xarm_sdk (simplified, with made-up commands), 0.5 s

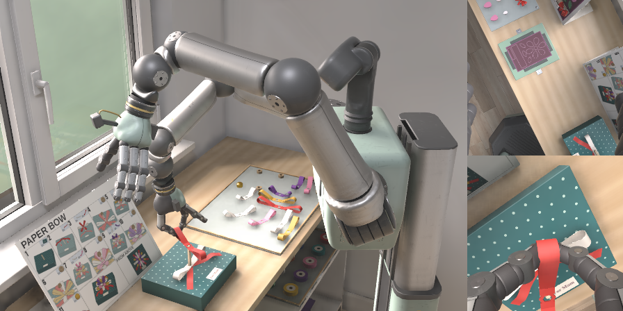R 519 -228 140, -14 -8 -99, -80 -58 16, 1, tips 0 -8 144, 23 82 144, 0 11 147, -23 89 140. L 589 197 550, 37 23 -90, 52 -85 0, 126, tips 0 76 145, 23 -74 147, 0 -74 147, -23 -74 147. Base. Camera 339 1318 1167, 0 -89 -45, -100 0 -1
right.set_servo_cartesian([518.7, -228.0, 140.2, 170.8, 0.7, -54.4])
right.set_gripper_position(5)
right.move_thumb(0.0, -7.7, 143.7)
right.move_index(23.0, 81.9, 143.8)
right.move_middle(0.0, 10.8, 146.5)
right.move_ring(-23.0, 89.0, 140.0)
left.set_servo_cartesian([589.5, 197.2, 550.1, -179.7, -25.6, 31.4])
left.set_gripper_position(850)
left.move_thumb(0.0, 75.7, 144.9)
left.move_index(23.0, -74.0, 146.6)
left.move_middle(0.0, -74.0, 146.6)
left.move_ring(-23.0, -74.0, 146.6)
base.move(0.0, 0.0, 0.0)

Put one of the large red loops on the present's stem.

right.set_servo_cartesian([518.7, -229.4, 129.4, 170.9, 0.6, -54.4])
right.set_gripper_position(0)
right.move_thumb(0.0, 0.2, 140.3)
right.move_index(23.0, 81.6, 144.0)
right.move_middle(0.0, -6.2, 138.2)
right.move_ring(-23.0, 90.2, 139.6)
left.set_servo_cartesian([588.9, 196.7, 550.5, -179.7, -25.6, 31.4])
base.move(-0.1, 0.0, 0.0)
